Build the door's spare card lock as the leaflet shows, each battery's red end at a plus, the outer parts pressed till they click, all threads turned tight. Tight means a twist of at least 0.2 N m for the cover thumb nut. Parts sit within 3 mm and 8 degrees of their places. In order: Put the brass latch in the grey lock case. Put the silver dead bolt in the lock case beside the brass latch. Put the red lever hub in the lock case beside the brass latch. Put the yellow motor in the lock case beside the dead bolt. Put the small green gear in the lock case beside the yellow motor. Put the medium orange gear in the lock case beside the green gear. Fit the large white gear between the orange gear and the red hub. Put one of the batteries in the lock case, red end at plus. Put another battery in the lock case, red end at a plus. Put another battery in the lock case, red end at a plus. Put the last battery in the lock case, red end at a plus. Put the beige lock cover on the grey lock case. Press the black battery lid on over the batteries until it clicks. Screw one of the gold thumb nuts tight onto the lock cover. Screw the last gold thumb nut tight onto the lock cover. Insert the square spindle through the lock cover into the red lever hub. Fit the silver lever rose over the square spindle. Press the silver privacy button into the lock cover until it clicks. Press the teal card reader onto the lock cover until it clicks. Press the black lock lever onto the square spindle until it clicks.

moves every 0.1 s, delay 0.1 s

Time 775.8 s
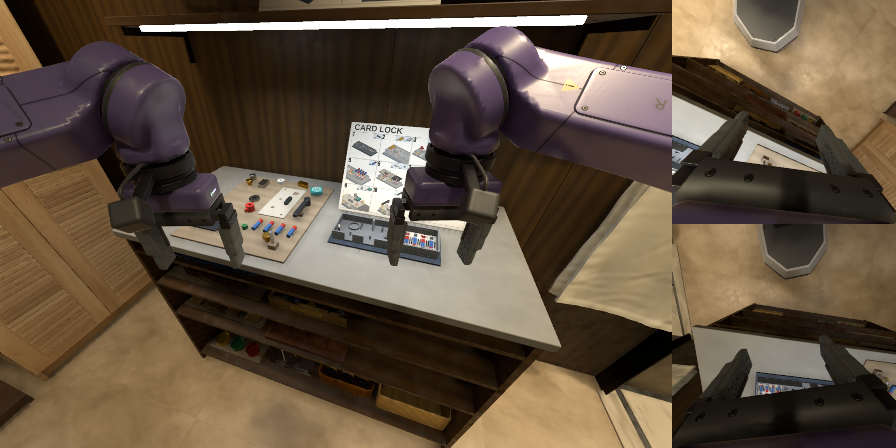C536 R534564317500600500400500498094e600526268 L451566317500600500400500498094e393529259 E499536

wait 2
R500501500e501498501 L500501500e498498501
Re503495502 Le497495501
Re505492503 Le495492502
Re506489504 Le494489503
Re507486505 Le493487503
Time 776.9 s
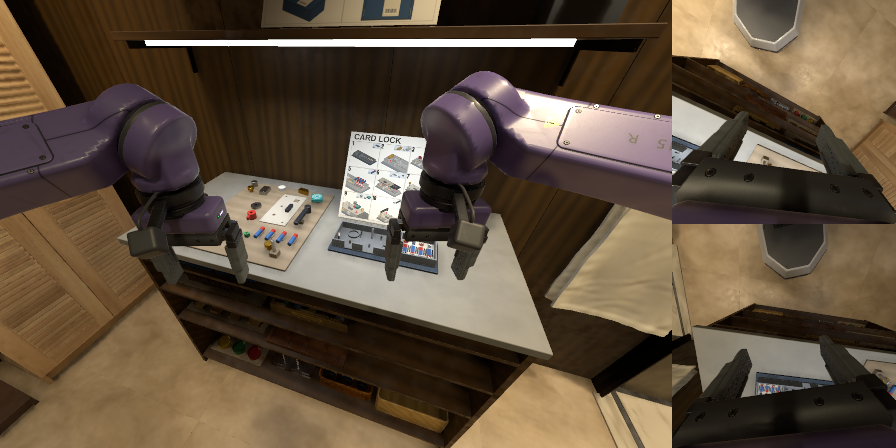C536 R534574317500600500400500498094e603529270 L451576317500600500400500498094e390532261 E499536

Re506482505 Le494483504
Re505484505 Le494484504
R500499500e504486504 L500499500e495486503
Re503489504 Le496489503
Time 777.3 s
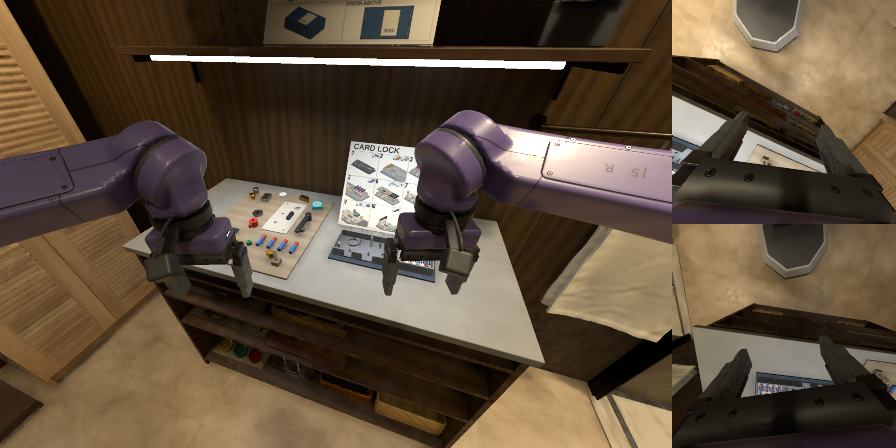C536 R534582317500600500400500498094e604532272 L451585317500600500400500498094e388535262 E499536

hold
hold
hold
hold
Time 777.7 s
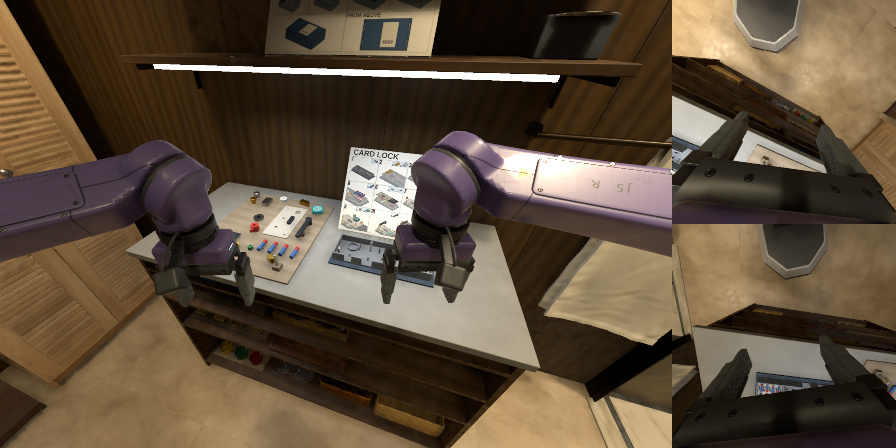C536 R534586317500600500400500498094e605534272 L451588317500600500400500498094e387537263 E499536

hold
B501500503
B502500508
B503500516
B504500523
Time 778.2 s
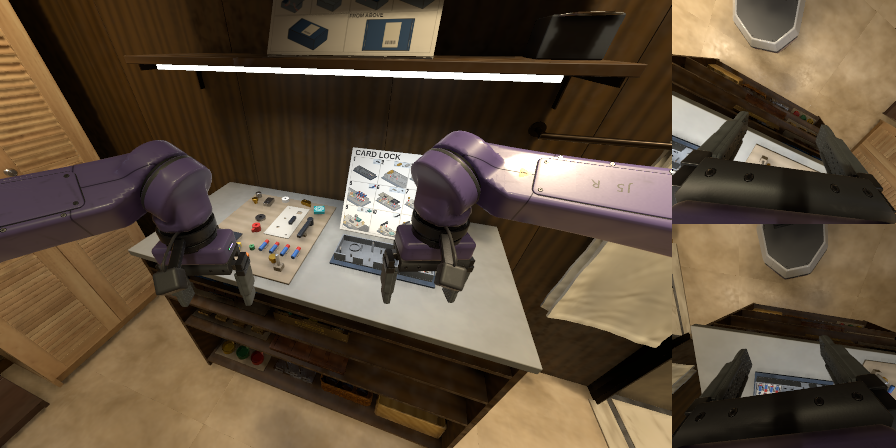C536 R534585317500600500400500498094e605534272 L451588317500600500400500498094e387537263 E499536

B505500531
R499500500 L499500499 B507500537
R499500500 B508500544
B509500550
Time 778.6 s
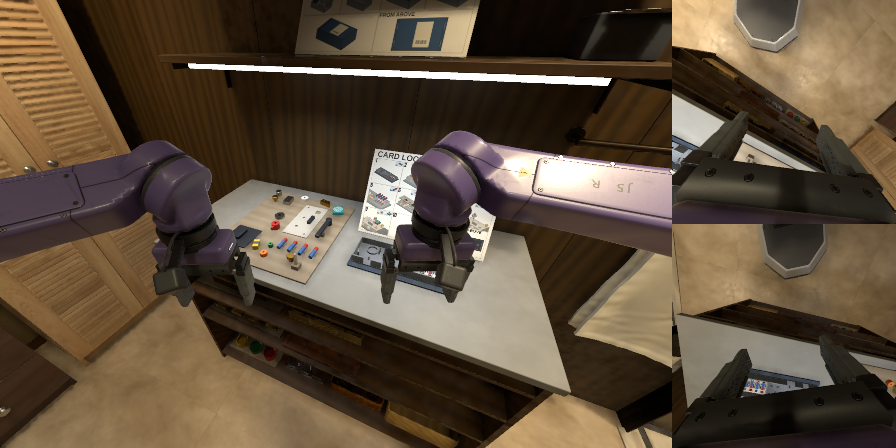C536 R534585317500600500400500498094e605534272 L451588317500600500400500498094e387537263 E499536

L499500500 B510501556
B512501561
B513501566
R499500501 B514501571
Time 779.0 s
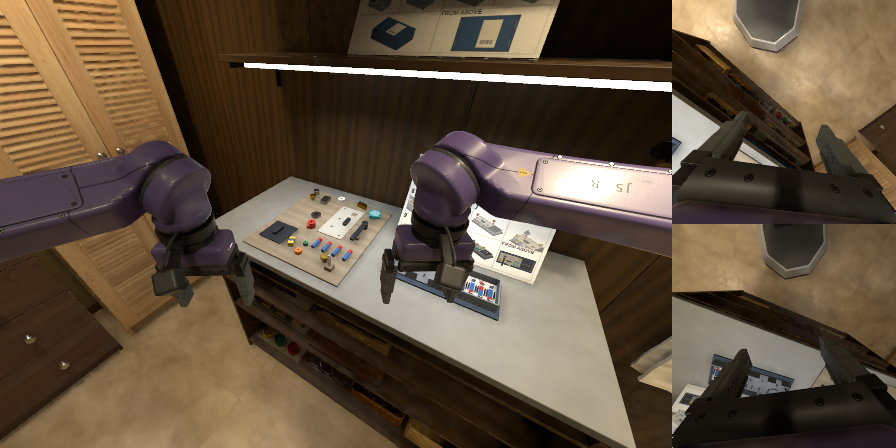C536 R534585317500600500400500498094e606534269 L451588317500600500400500498094e388537264 E499536

B514501576
B515501580
B515501584
R499499499 B516501587
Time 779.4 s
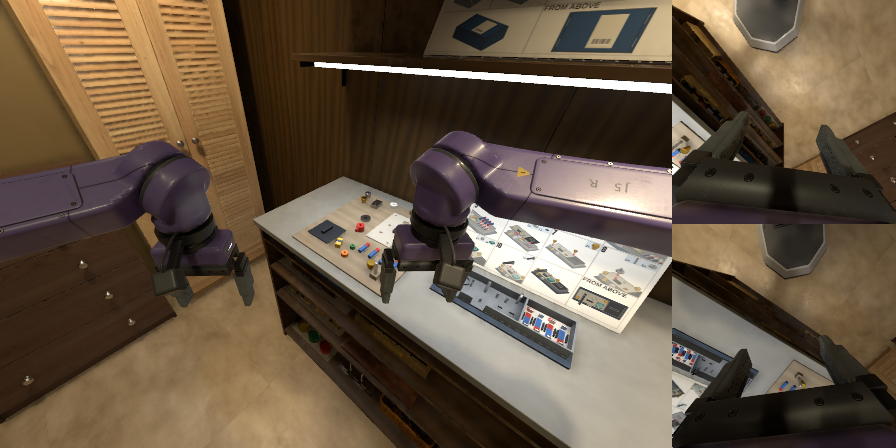C536 R533586317500600500400500498094e606534268 L451588317500600500400500498094e388537265 E499536

L499500500 B517502589
B517502591
B518502592
B517502592
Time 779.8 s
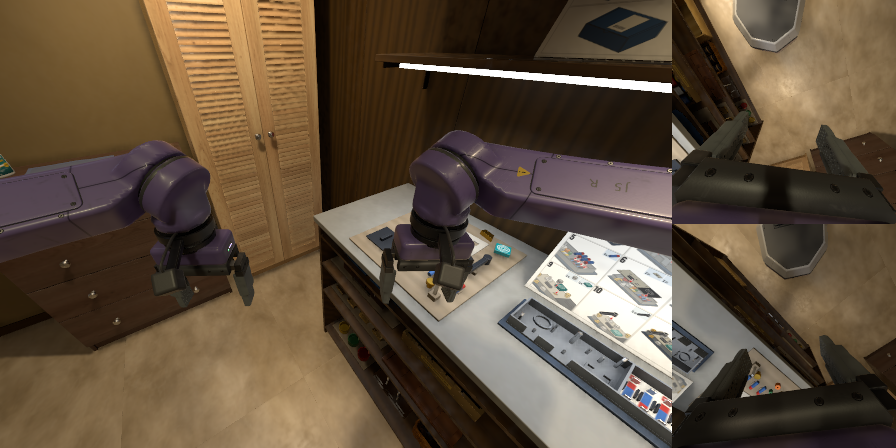C536 R533585317500600500400500498094e604534272 L450588317500600500400500498094e387537262 E499536

B518502593
L500499499 B517502593
B517502592
B517502590
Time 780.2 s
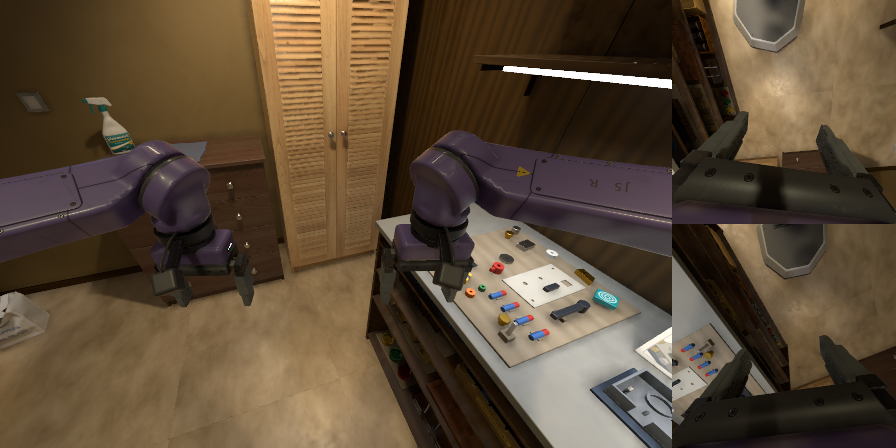C536 R533585317500600500400500498094e604534272 L450588317500600500400500498094e387537262 E499536

B517502589
B516502586
B515502583
B515502579
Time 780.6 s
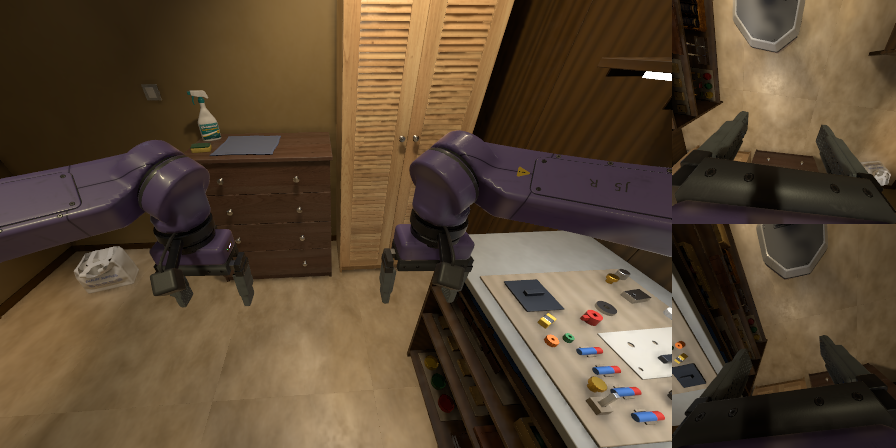C536 R533585317500600500400500498094e605534272 L451588317500600500400500498094e387537262 E499536

B514501576
B513501571
B512501567
B512501563
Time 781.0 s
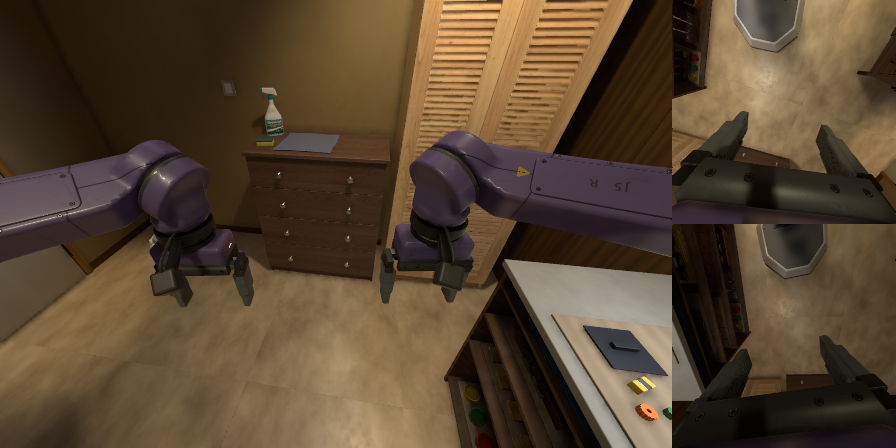C536 R533585317500600500400500498094e606534269 L451588317500600500400500498094e388537264 E499536

L501500500 B511501557
B509501550
R501500500 B508501544
B507501538
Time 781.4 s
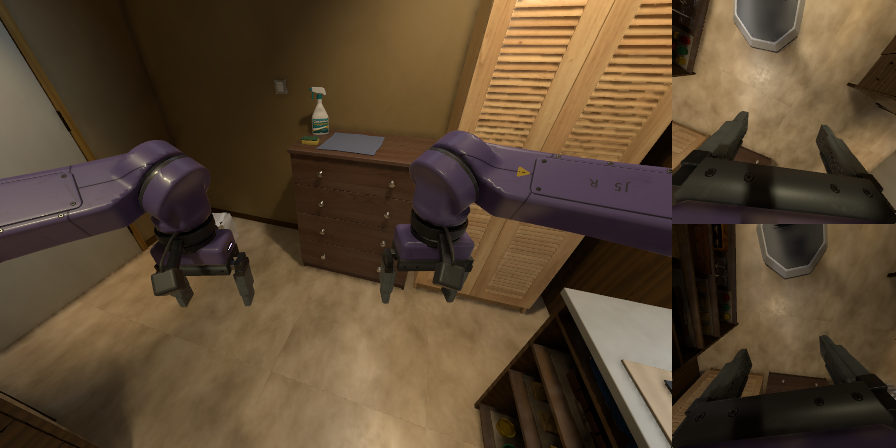C536 R533585317500600500400500498094e606534270 L451588317500600500400500498094e388537263 E499536

B506501531
B504501523
R501500499 B503501517
L501499500 B501501511
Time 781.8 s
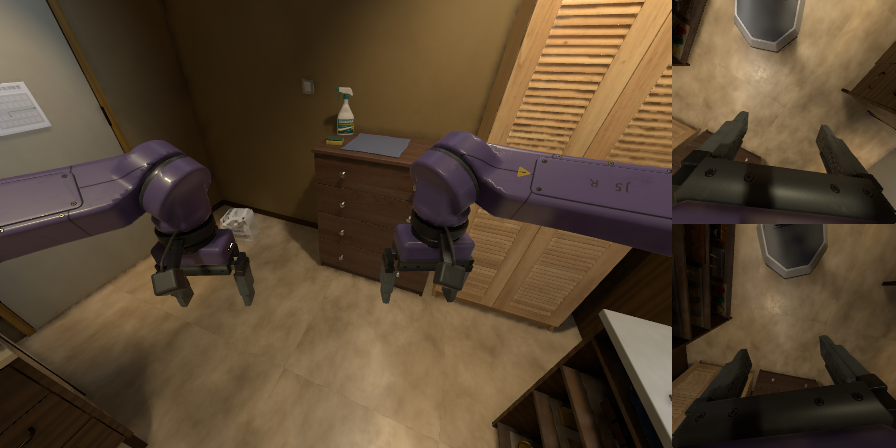C536 R534585317500600500400500498094e605534271 L451588317500600500400500498094e388537263 E499536

B501501503
L501500500 B503501495
R501500500 L501500500 B507501487
B512501477
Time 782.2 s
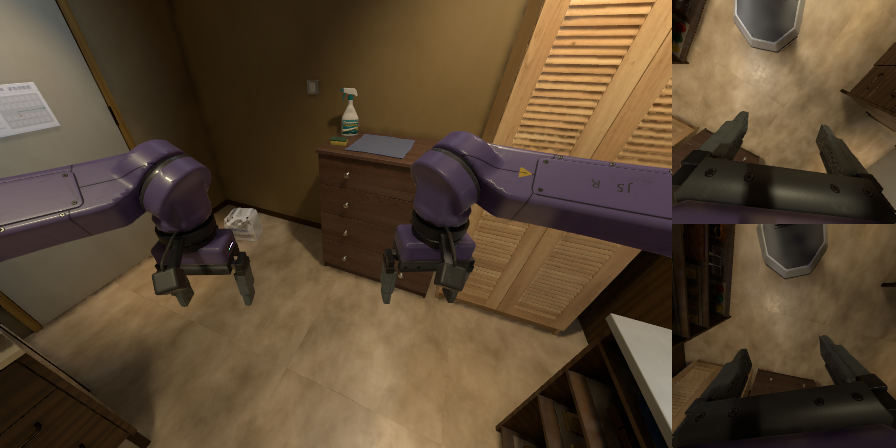C536 R534585317500600500400500498094e605534273 L451588317500600500400500498094e387537263 E499536

R501501502 B517500467
B521500458
L502500502 B525499450
R502500500 B529499443
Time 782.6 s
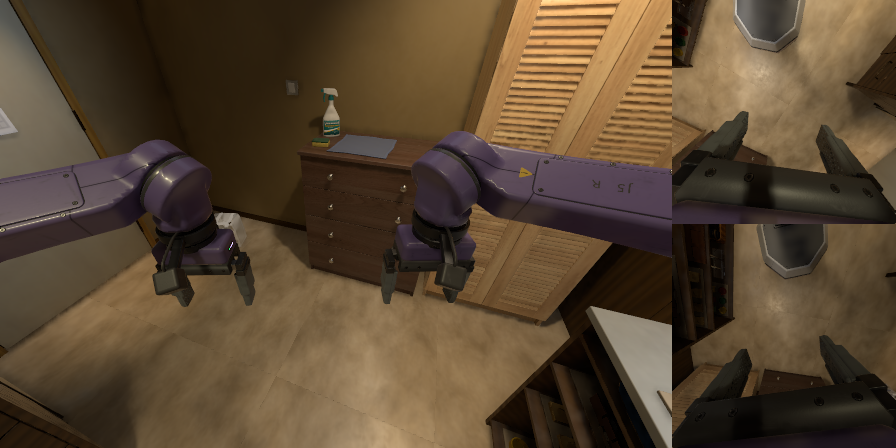C536 R534585317500600500400500498094e605534272 L451588317500600500400500498094e387537263 E499536

B533498435
B536498428
B539497422
B542496417
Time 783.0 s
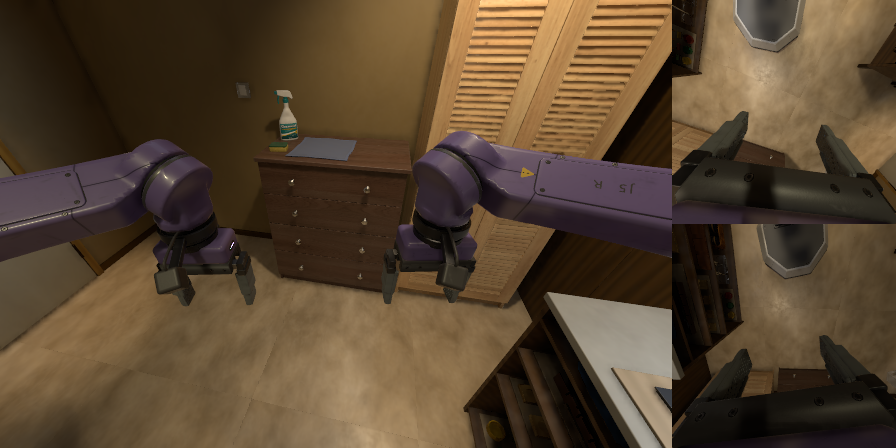C536 R534585317500600500400500498094e605534272 L451588318500600500400500498094e388537263 E499536

B545496412
L502500500 B547495411
B549495409
R501500500 B550494406
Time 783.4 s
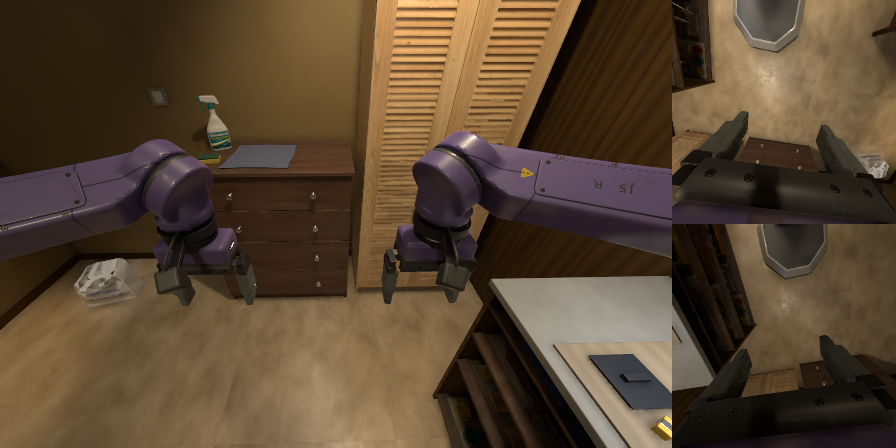C536 R534585317500600500400500498094e606534272 L451588318500600500400500498094e388537263 E499536

B552494406
B552494406
B553494408
B552494409
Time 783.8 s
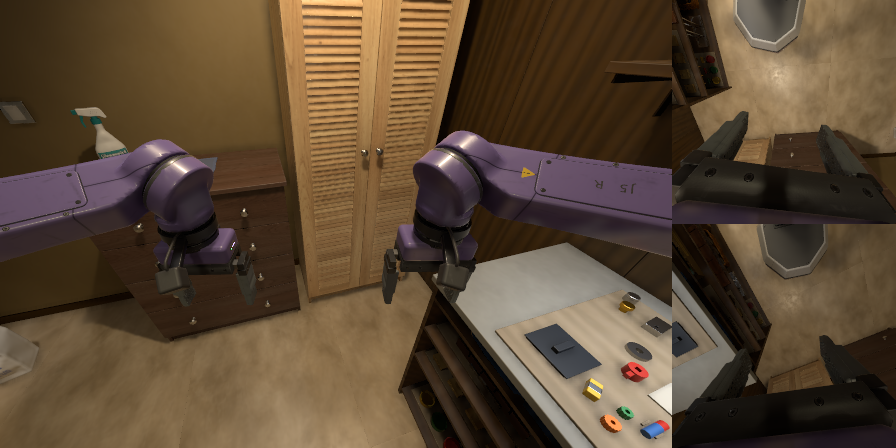C536 R534585316500600500400500498094e604534272 L452588317500600500400500498094e387537256 E499536

B552494411
B551495413
B549495415
B547495418
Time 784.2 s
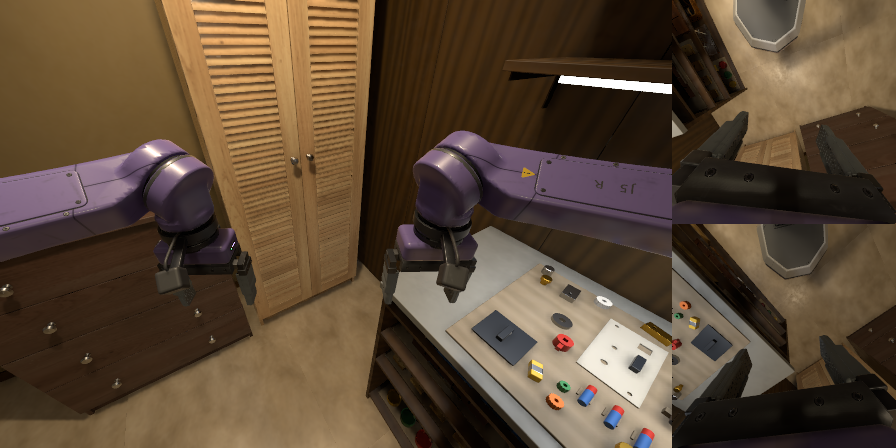C536 R534585316500600500400500498094e605534271 L452588317500600500400500498094e388536263 E499536

B545495421
B544496427
B541496432
B537496436
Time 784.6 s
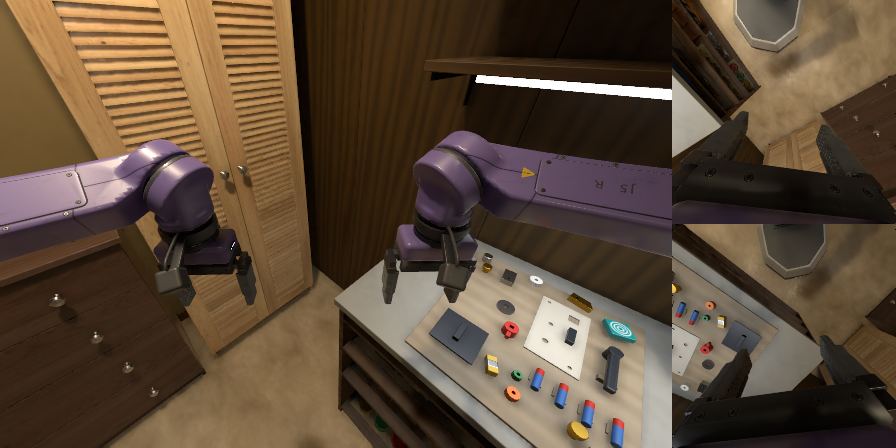C536 R534585316500600500400500498094e605534272 L451588317500600500400500498094e388536263 E499536

L499500499 B534497441
L500499498 B530497450
B527498458
R498500499 B522498464
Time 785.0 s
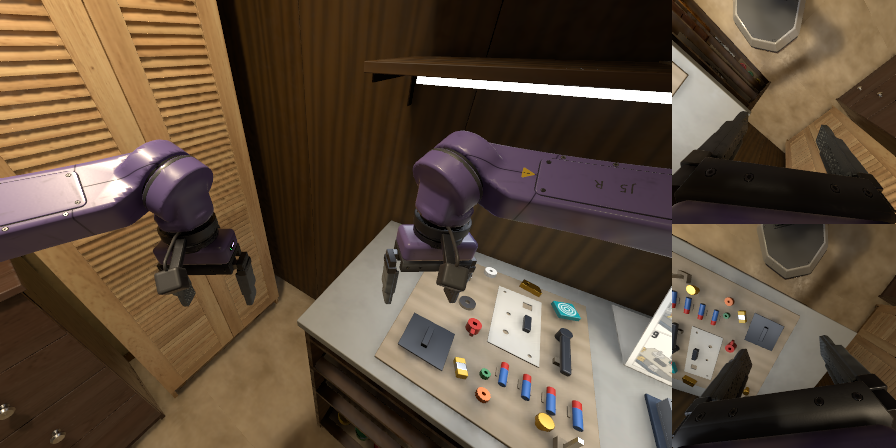C536 R534585316500600500400500498094e604534272 L451588317500600500400500498094e387537259 E499536

B518498472
L499500499 B514498478
R499499499 B510498485
L499499498 B505499492
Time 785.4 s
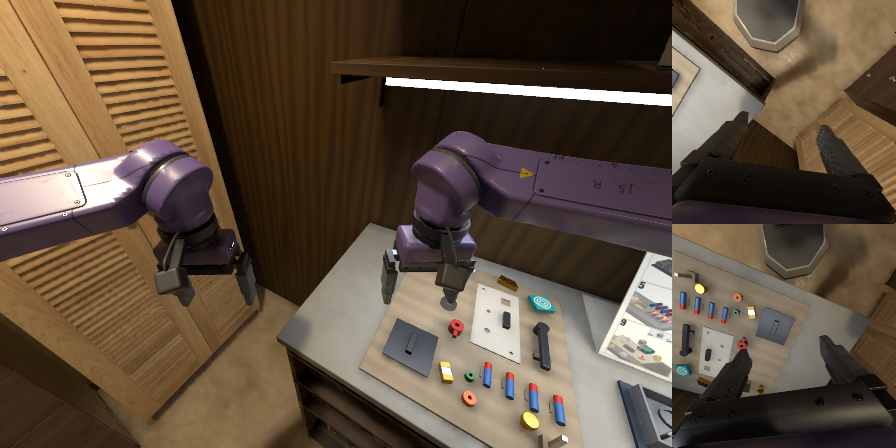C536 R534586316500600500400500498094e605534272 L451588317500600500400500498094e387537262 E499536

hold
L498499498
hold
L500500500
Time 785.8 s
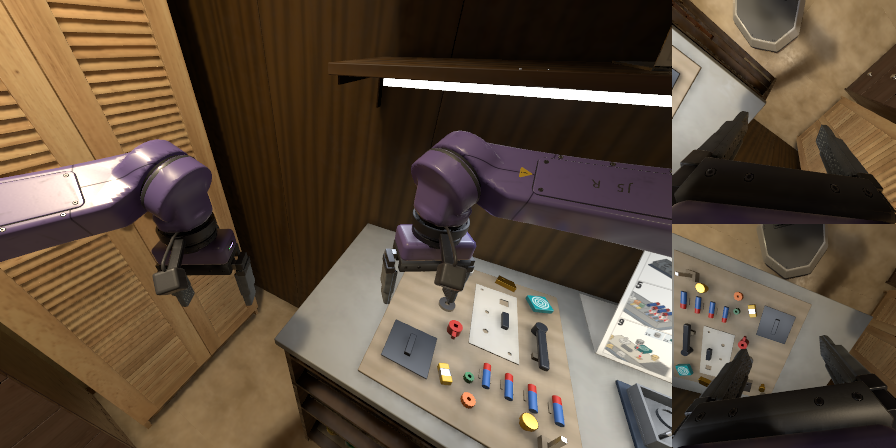C536 R534585317500600500400500498094e605534272 L451588317500600500400500498094e388537263 E499536

hold
hold
hold
hold
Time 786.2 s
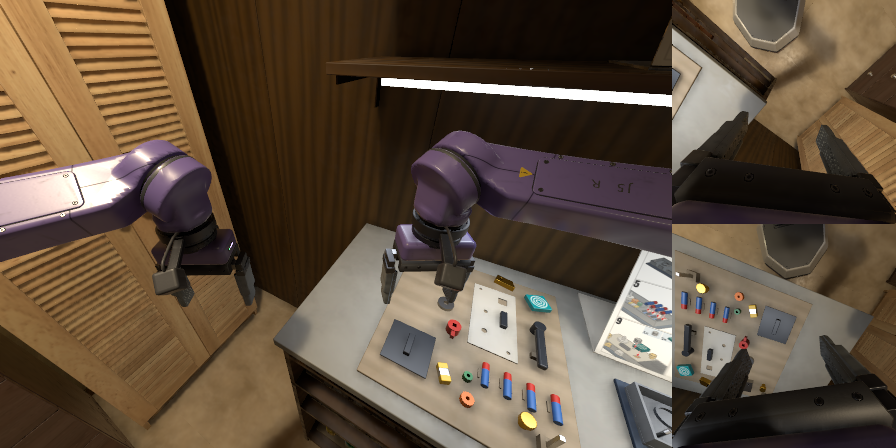C536 R534585317500600500400500498094e605534272 L451588317500600500400500498094e387537262 E499536

B500500500 E498501
E483504
E454512
E418521
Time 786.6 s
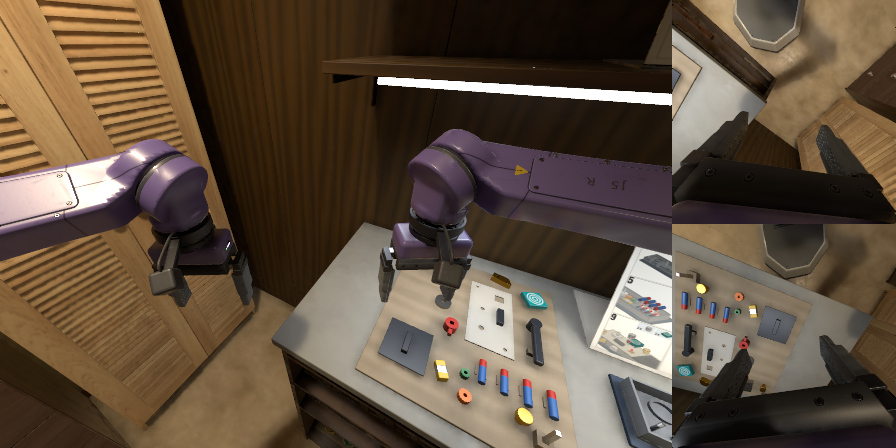C537 R532585318500600500400500496094e604534275 L449588316500600500400500495094e386537260 E497536

E385530
E364535
E359536
E371533
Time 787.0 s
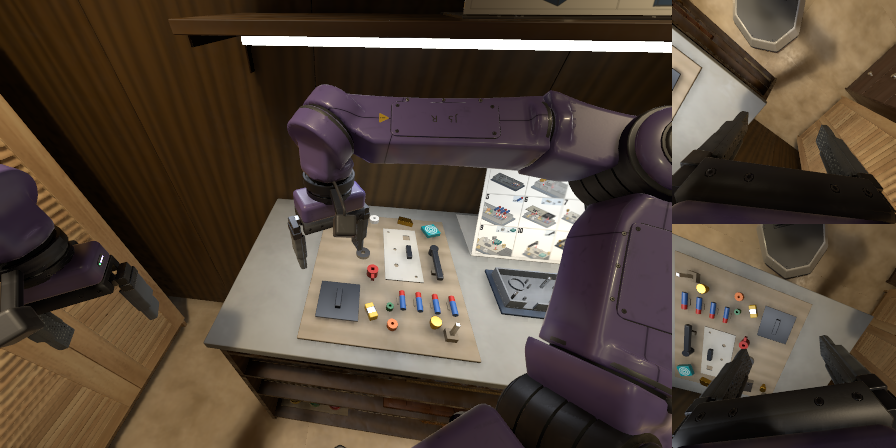C544 R484583323500600500415500447094e568531321 L412585281500600500415500447094e386534201 E468544

E398527
E435517
hold
hold
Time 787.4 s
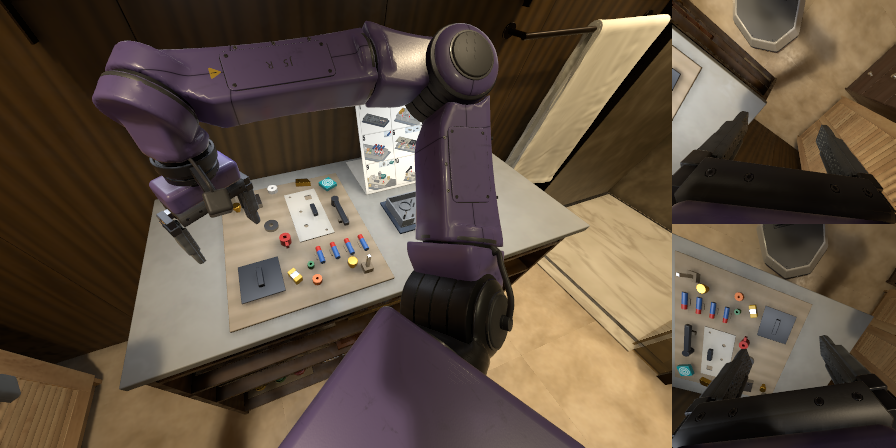C549 R454581313500600500437500422094e534529339 L401583250500600500437500422094e402532166 E449549

hold
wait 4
R499500501500500501500
R496501502501501503500
R491501505502502505500
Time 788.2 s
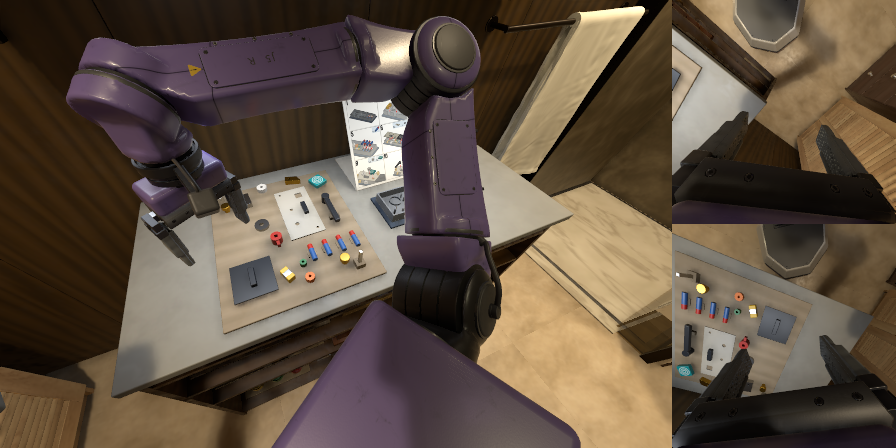C549 R452581312500600500439500420094e531529340 L400583248500600500440500420094e404532164 E447549

R484502508504504509500
R477502512505505513500
R471501514506507517500
R465498516506508522500e502512509
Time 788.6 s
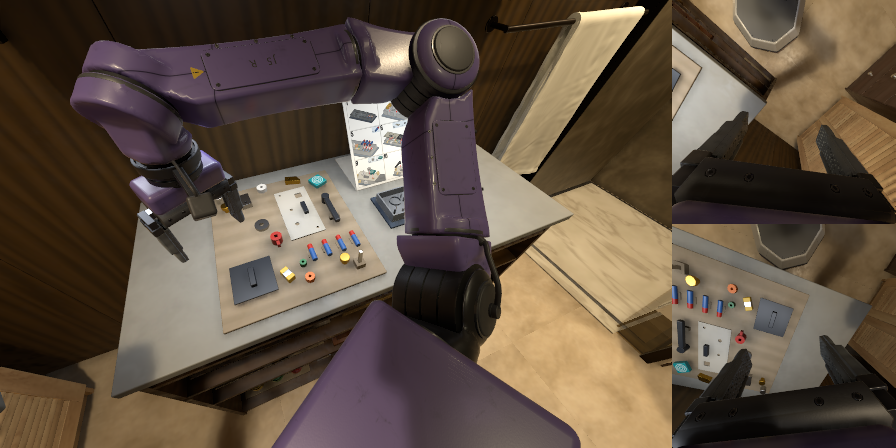C549 R448581314492600503437498422094e531530341 L400583248500600500440500420094e404532164 E447549

R459494517506509526500
R453490518505509531500
R449483517503509535500
R446476514501508539500
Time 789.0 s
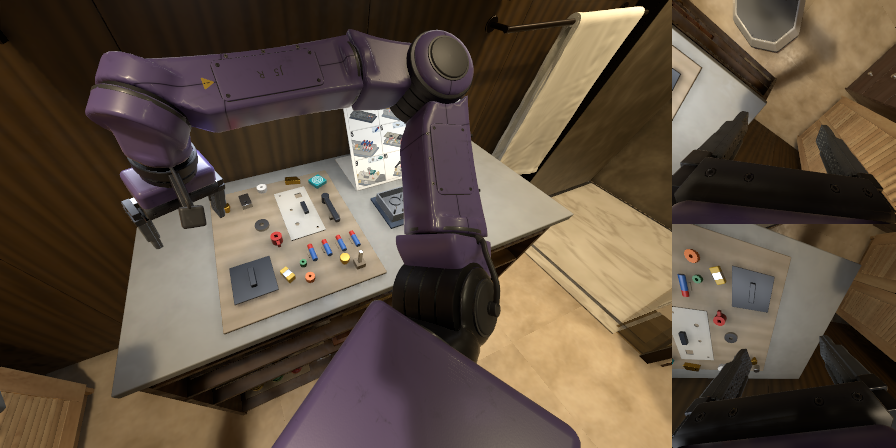C549 R434580320465593512432484429094e532535344 L400583248500600500440500420094e404532164 E447549

R446467510498507542500
R447458505495505545500
R452449499491502547500
R459441491488497548500
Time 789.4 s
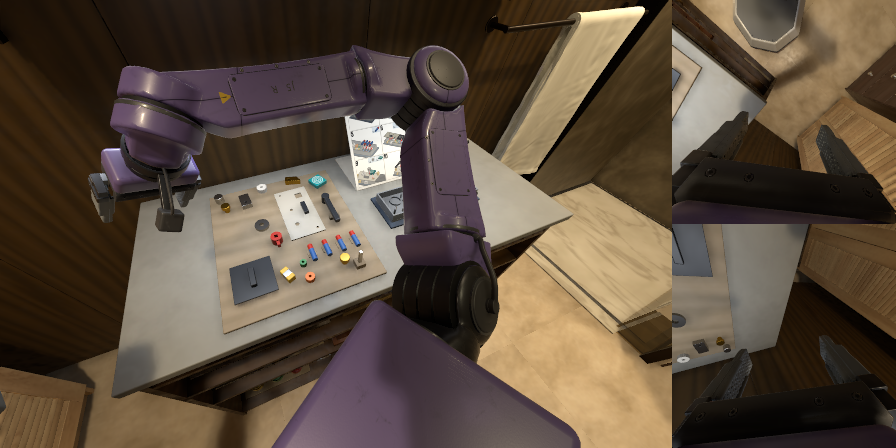C549 R418570324430570515440454434094e534540347 L400583248500600500440500420094e404532164 E447549

R469435483485492548500
R481432474484486547500
R494432465483480545500e514530511
R509437456483474541500e515528509
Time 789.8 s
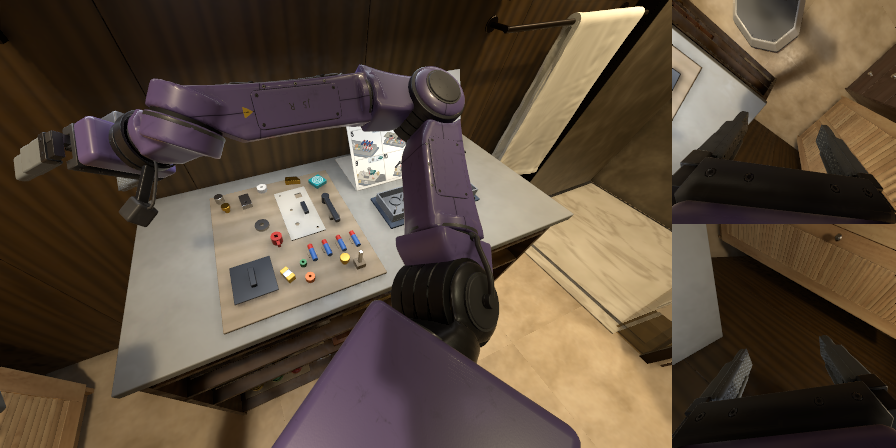C549 R408553320406534504471426440094e536546350 L400583248500600500440500420094e404532164 E447549

R523445448485468535500e516526507
R536456449491464529500e519526506
R546469455500463524500e522526504
R552485464509464520500e524527503
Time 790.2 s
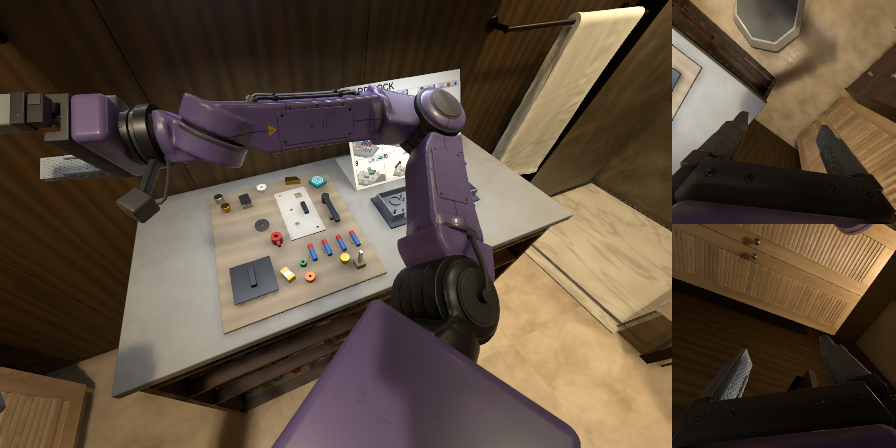C549 R414534304406490469525415453094e543556353 L400583248500600500440500420094e404532164 E447549

R556504470516466515500e526526501
R557524475521468508500e526523499
R557541480526470502500e526520497
R556557488530473496500e526517495
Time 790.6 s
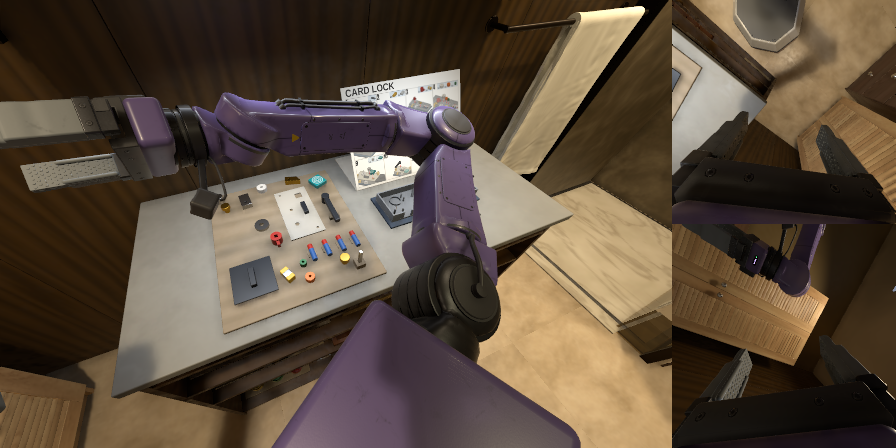C550 R428533295422482439552427456094e549562353 L400583248500600500440500420094e403532164 E447549

R554571497533476490500e526518495
R552582509535480484500e526516494
R550588521537485480500e526512492
R549591533538490477500e525510491
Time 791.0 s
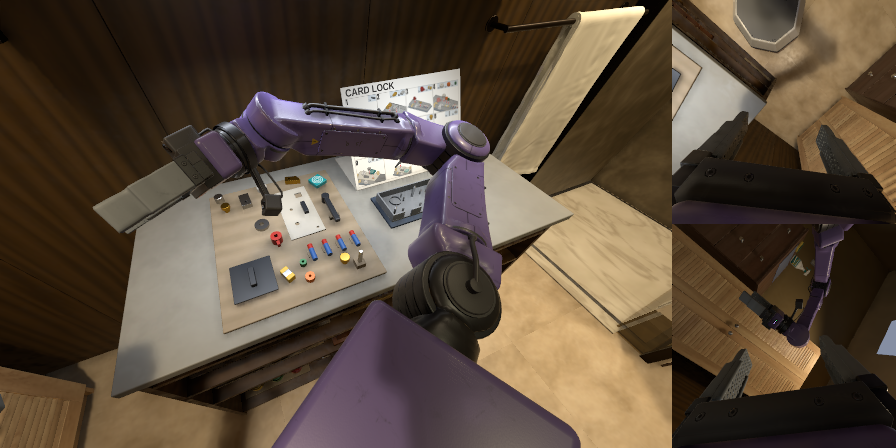C549 R445552293441509419560438449094e557568352 L400583248500600500440500420094e404532164 E447549

R548589544539494474500e523509492
R548585553538498473500
R549578561538501472500
R549569566537504473500
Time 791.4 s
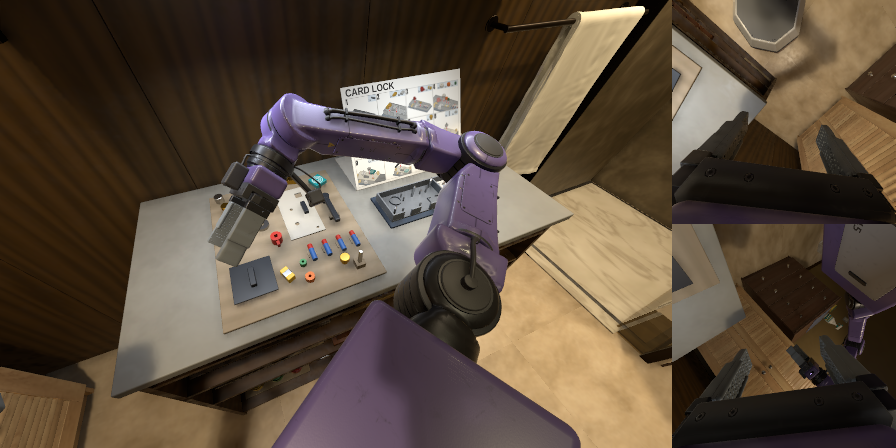C549 R462582306458558430549449429094e567571348 L400583248500600500440500420094e404532164 E447549

R549559568535506473500
R548549568534508475500
R547539566531509477500
R544530562529509479500
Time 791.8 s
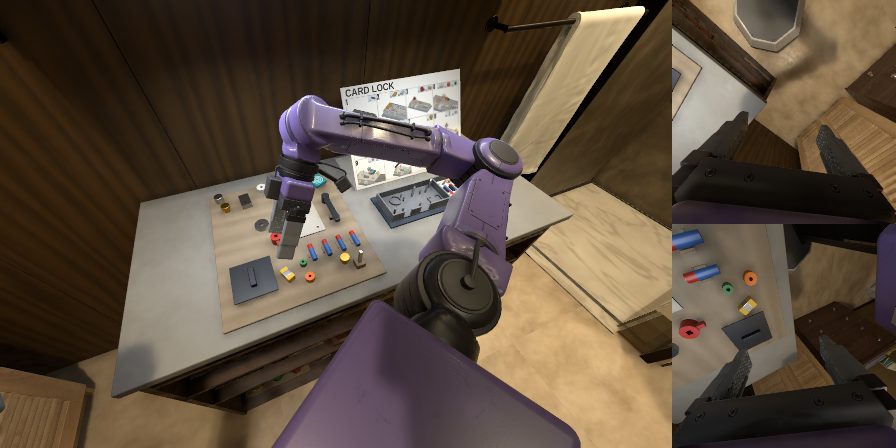C549 R477601326475588459532468411094e572572345 L400583248500600500440500420094e404532164 E447549

R541522556526509481500
R537515549523508484500e509498494 Le500500500
R532510542520507486500
R526506534516506489500
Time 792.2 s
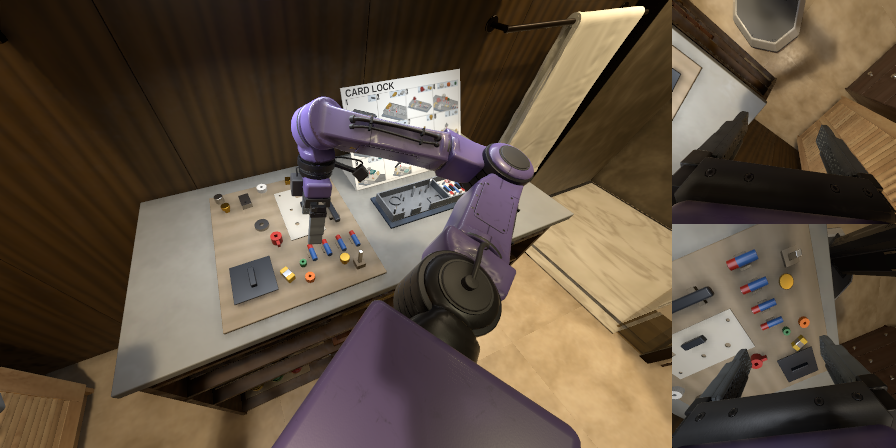C549 R488607342489598483520486403094e575573343 L400583248500600500440500420094e403532164 E447549

R519503525512504492500
R513501516508503495500
R507501509
hold
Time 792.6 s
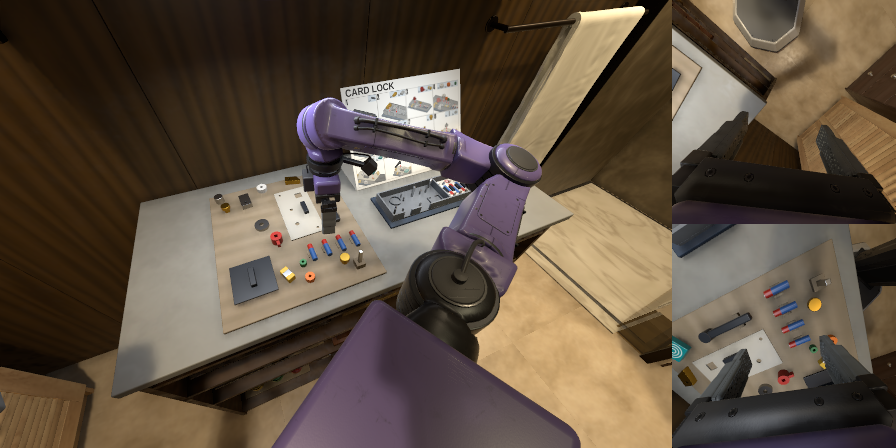C549 R495609351499600499513499401094e577572341 L400583248500600500440500420094e403532164 E447549

hold
hold
R489500521
R477501542500500500460
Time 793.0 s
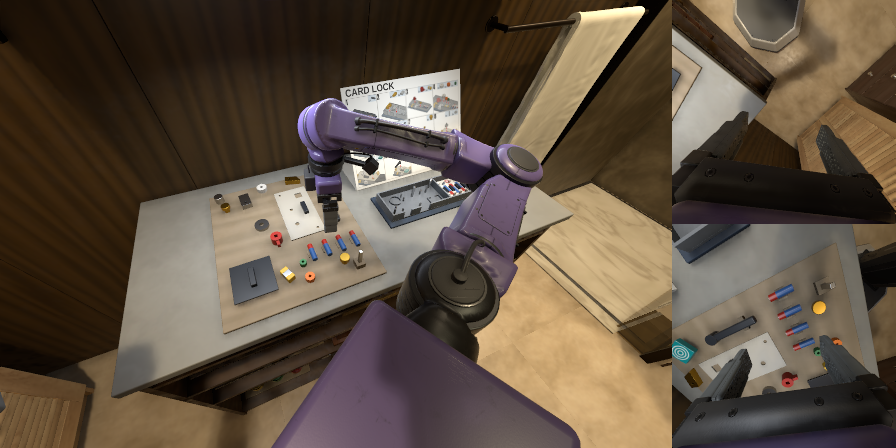C549 R495609353500600500513500401094e577572342 L400583248500600500440500420094e403532164 E447549

R466501562500500499460
R461502569500500499460
R460502571501500500478
R460501570e446503522
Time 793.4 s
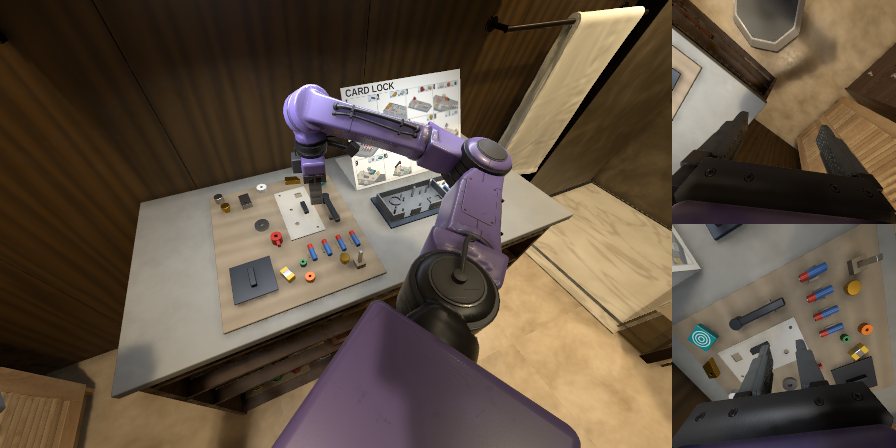C550 R485609372501600499513499401032e563573349 L400583248500600500440500420094e404532163 E447549

R461500570e442505520
R461499571
R460500572
R461503570501500500500
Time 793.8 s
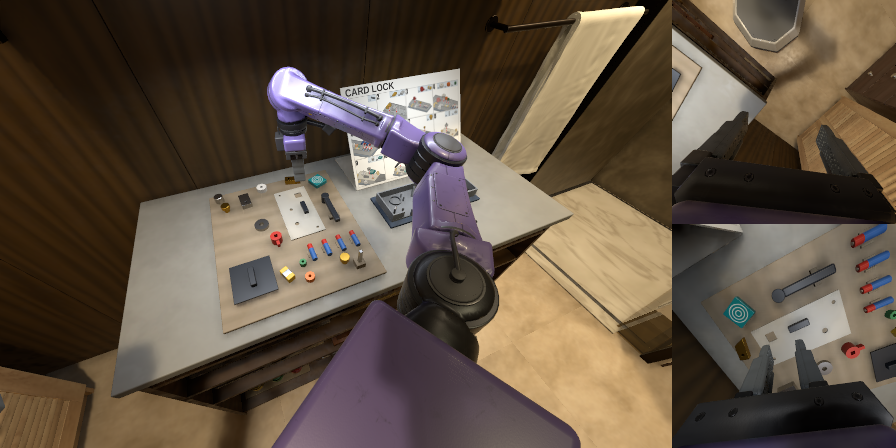C549 R474609391500600499513499401032e549573354 L400583248500600500440500420094e403532164 E447549

R465516562
R471531551
R481545534e459515495
R491549519e480520497
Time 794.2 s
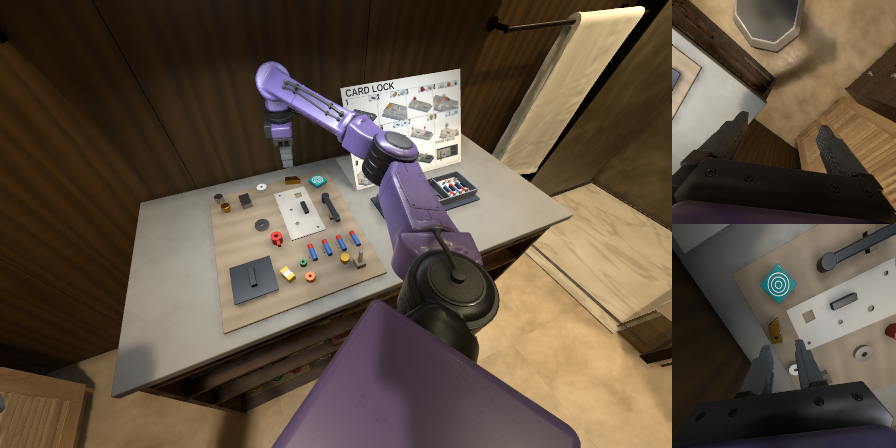C549 R463616411501600499513499401032e523574355 L400583248500600500440500420094e404532164 E447549

R497538508
hold
hold
hold
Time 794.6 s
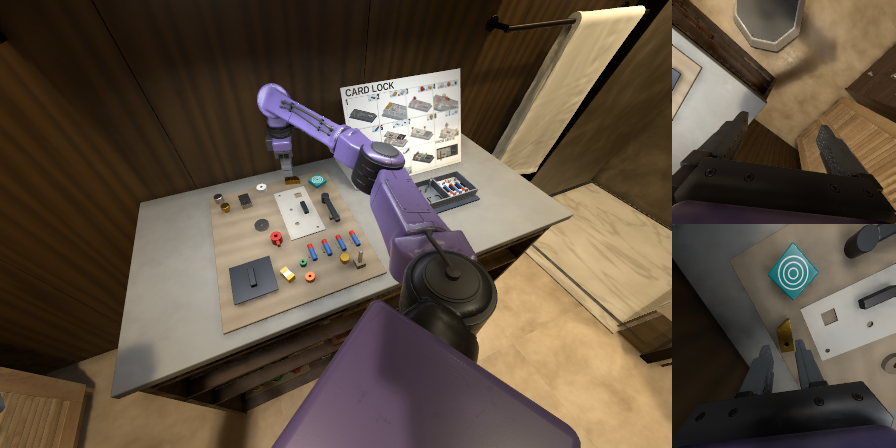C550 R462626413501600500513500401032e522579355 L400583248500600500440500420094e403532164 E447549

hold
hold
R501510498500499500500
R503519497500498500500
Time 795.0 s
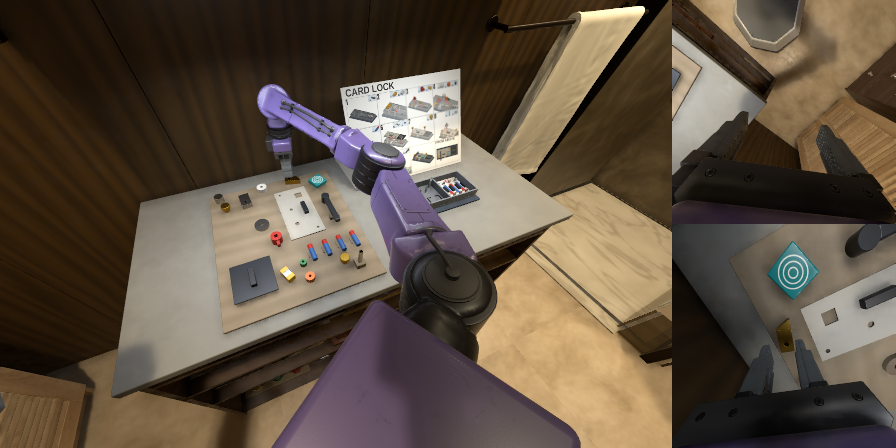C549 R462626413500600500513500401032e522579355 L400583248500600500440500420094e404532164 E447549

R503524497
R502521498
R501514499
hold
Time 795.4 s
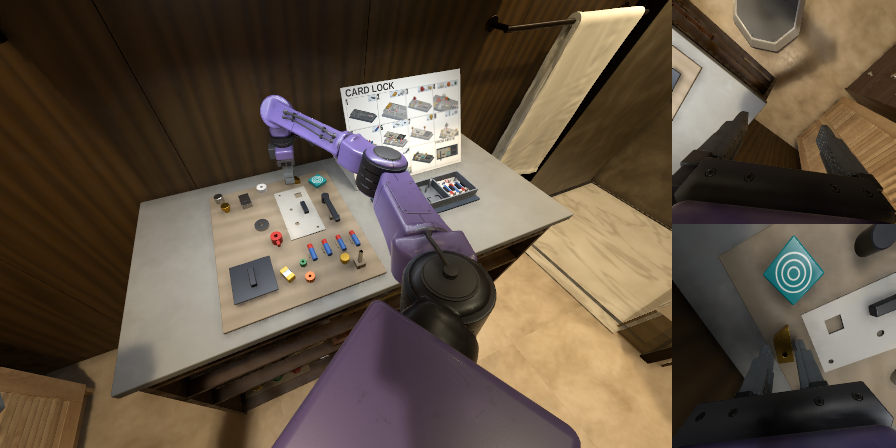C550 R463633412500600500515500401032e524581355 L400583248500600500440500420094e404532164 E447549

R500502500
R500500500500500500468
hold
hold
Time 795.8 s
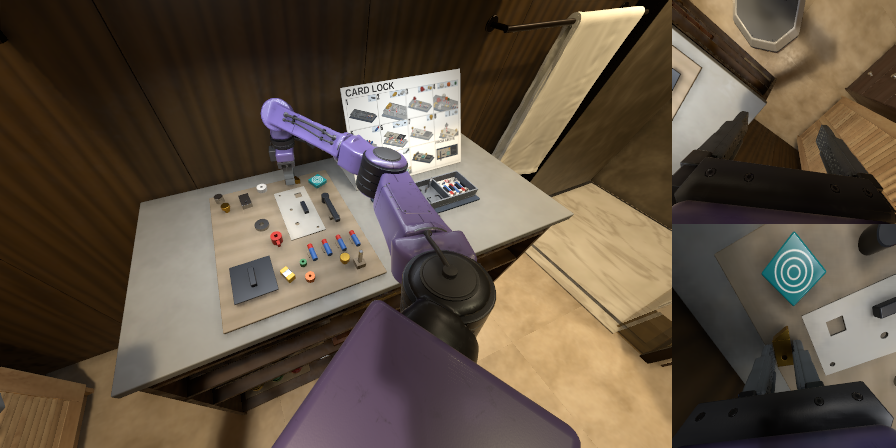C549 R463633413500600500515500401021e524581355 L400583248500600500440500420094e404532164 E447549

hold
R500497499
R501486498500502500500
R505472495500506500500
R516459486500513500500e527488503
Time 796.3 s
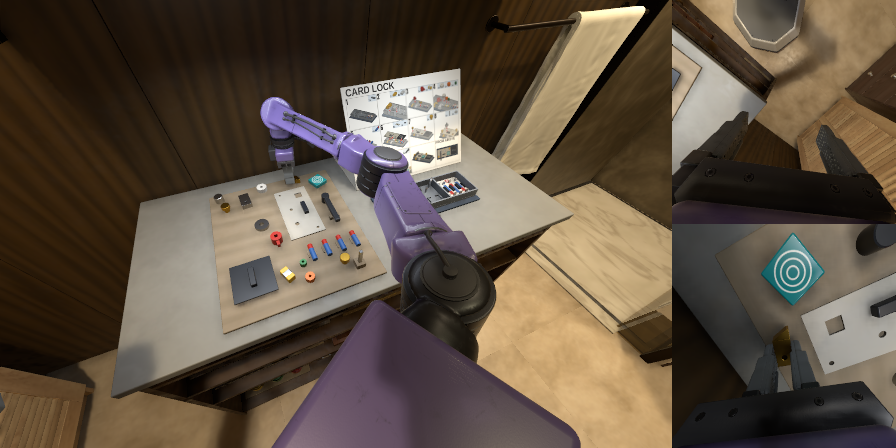C550 R463632412501600500514500401021e524581355 L400583248500600500440500420094e404532164 E447549

R530454475500520500500
R546459464500526500500
R559467457499529500500
R569480454499531500500
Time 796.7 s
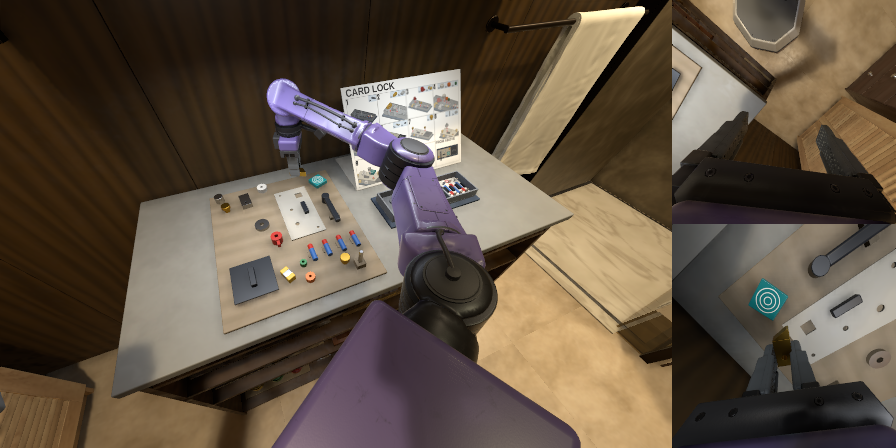C549 R474618403500600502489502401021e543576355 L400583248500600500440500420094e404532164 E447549

R573489453498532500500
R577495456498533500500
R579498459498533500500
R581499464499533500500e573495454
